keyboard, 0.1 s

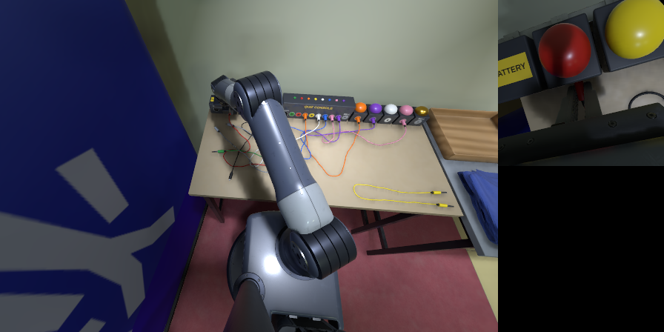R -97 692 680, 3 94 35, 100 0 -8, 12. Base. Head 5 62. Camera 729, 0 88 47, 100 0 0

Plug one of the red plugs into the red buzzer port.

> x12
